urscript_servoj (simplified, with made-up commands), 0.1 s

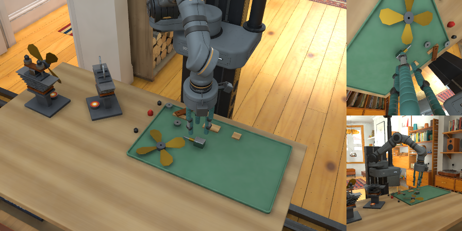R joints 50 -91 46 82 -14 71 20, 440 161 93, -16 -3 -99, -2 -100 4, 42. Torso joints 790. Base. Camera 1233 449 899, -67 -32 -67, -45 89 3
servoj([0.8641, -1.5900, 0.8056, 1.4360, -0.2412, 1.2309, 0.3505])
rq_move(171)
set_torso([0.790])
set_base([0.000, 0.000, 0.0000])

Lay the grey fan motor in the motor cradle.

servoj([0.8451, -1.5876, 0.8634, 1.4153, -0.2119, 1.1687, 0.3217])
set_base([0.000, 0.000, -0.0002])
